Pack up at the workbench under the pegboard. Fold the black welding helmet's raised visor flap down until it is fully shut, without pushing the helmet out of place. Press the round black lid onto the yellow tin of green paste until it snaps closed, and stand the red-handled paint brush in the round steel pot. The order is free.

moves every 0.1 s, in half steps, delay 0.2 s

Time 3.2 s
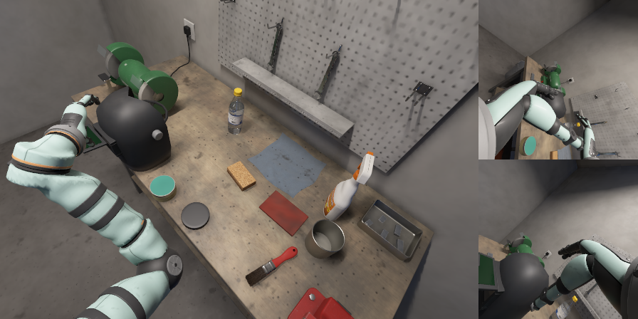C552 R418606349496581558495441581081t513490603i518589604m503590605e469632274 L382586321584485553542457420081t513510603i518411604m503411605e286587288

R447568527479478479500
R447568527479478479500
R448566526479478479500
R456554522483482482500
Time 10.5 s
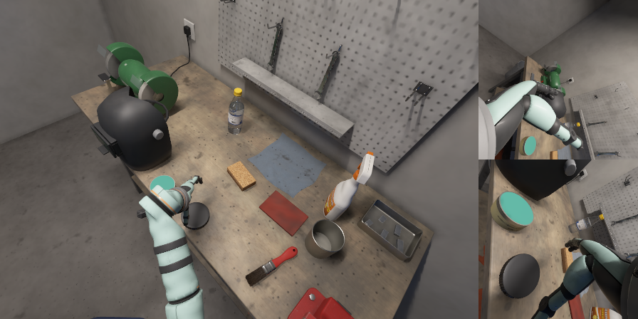C552 R477666329526596498515498599081t513470590i518608592m503608593e486647241 L382586321584485553542457420081t513510603i518411604m503411605e286588288

R498580499t500497497i500497502m500497501
R500570497t500498498i500497502m500497502
R500552497t500500499
R498538499i500498501
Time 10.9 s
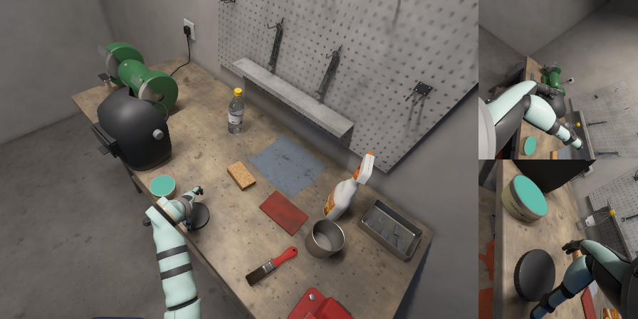C552 R477681329526597498515498599081t513476595i518601597m504601598e484649237 L382586321584485553542457420081t513510603i518411604m503411605e286588288

R497526498t500502501
R497512498t500501501
R500502497t500501501
Rt500501502
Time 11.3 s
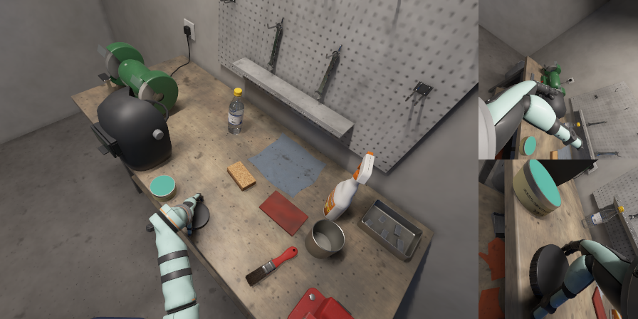C552 R477689329526597499515498599081t513477596i518598599m504599600e483651236 L382586321584485553542457420081t513510603i518411604m503411605e286588288

Rt500503502
R498496499t500504501i500496502m500496501
Rt500502501i500496503m500495503
Rt500504502i500496503
Ri500496503m500496503
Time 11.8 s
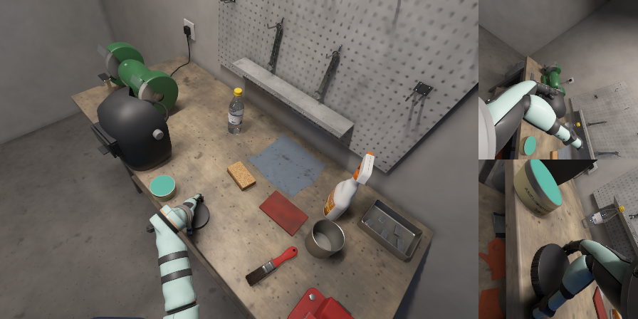C552 R477689329526597499515497599081t513480598i518597599m504598600e483651235 L382586321584485553542457420081t513510603i518411604m503411605e286588288

Rt500503502i500493503m500495503
Rt500502501i500493503m500495502
Rt500498499i500498501m500495501
Rm500495501
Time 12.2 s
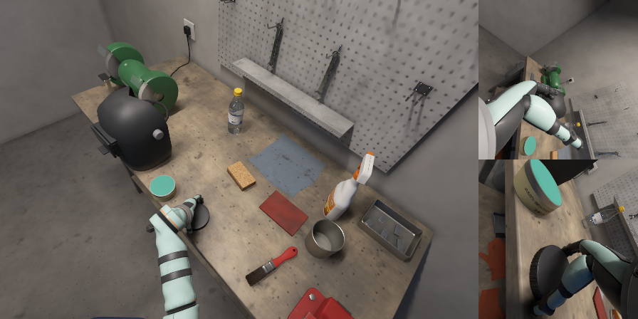C552 R477689329526597499515497599081t512483600i518593603m504592604e483651235 L382586321584485553542457420081t513510603i518411604m503411605e286588288

Rm500495500
Rm500494500
hold
Rt500501501i500498501m500499501
Rt500506503i500494502m500498501
Rt500510504i500492503m500497501
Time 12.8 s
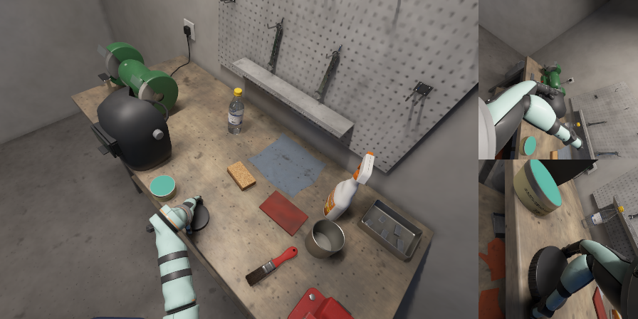C552 R477689329526597499515497599081t513481599i518592603m503585605e483651235 L382586321584485553542457420081t513510603i518411604m503411605e286588288

hold
Rm500495500
Rt499505501m500494500
hold
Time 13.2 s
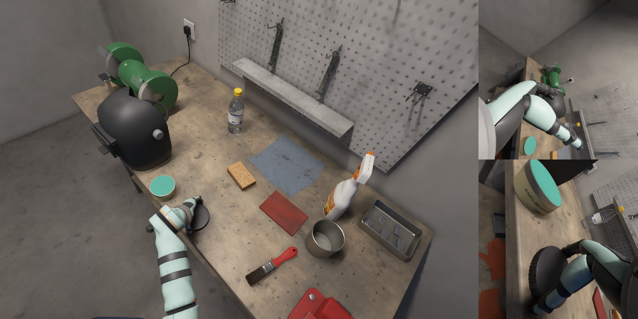C552 R477689329526597499515497599081t513485601i517591603m503587605e483651235 L382586320584485552542457420081t513510603i518411604m503411605e286588288

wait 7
R498482499
R496464502501500498500
R490442507500500497500t498504501i500492503
R479426511500500497500e496490535
